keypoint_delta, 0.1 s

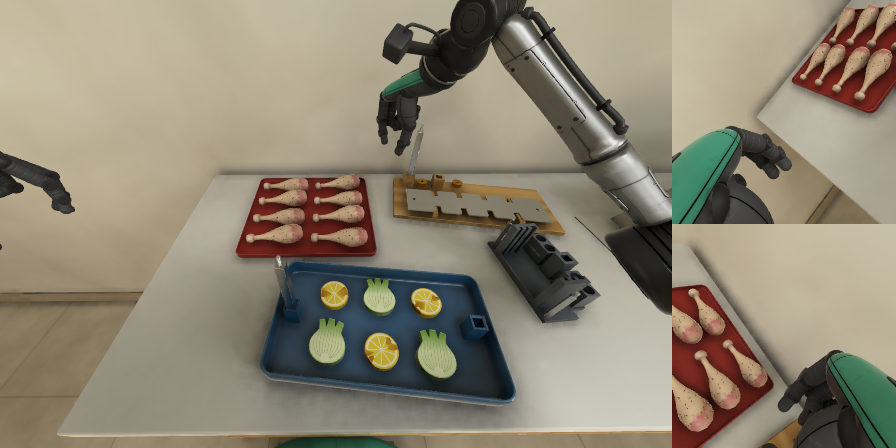R 107 215 436, 0 100 0, -42 0 91, 18, tips 15 23 124, 15 70 125, 7 43 74, -10 40 66, -21 39 59. L -408 222 225, 0 100 1, -35 1 -94, 64, tips 15 -7 124, 24 -86 126, 6 -86 126, -10 -40 66, -21 -39 59. Base. Head 0 34. Camera 426, 0 71 71, 100 0 0

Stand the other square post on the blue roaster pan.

R531499543494501496505500510t500500500i500500500m500500499r500500500l500500499 L500500500498500496501500504t500499500r500500500l501500499 B500500500 E499500
